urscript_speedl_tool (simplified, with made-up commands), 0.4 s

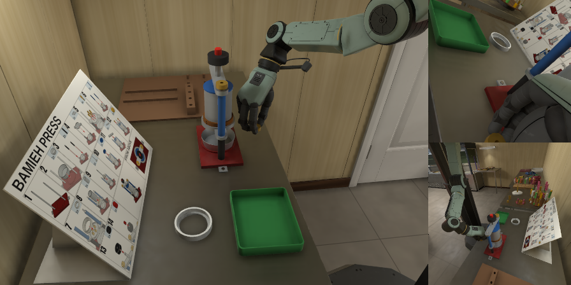R 122 573 837, 1 100 0, -68 0 -74, 19, tips 19 37 148, 31 76 150, 8 75 149, -14 51 67. Camera 1408, 0 61 79, 100 1 0

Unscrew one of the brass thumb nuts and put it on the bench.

speedl(in_tool([-0.002, 0.007, 0.078, 0.00, -0.01, -0.02]), a=5)
rq_move(245)
set_thumb([0.000, 0.000, 0.000])
set_index([0.000, 0.000, 0.000])
set_middle([0.000, 0.000, 0.000])
set_ring([0.000, 0.000, 0.000])
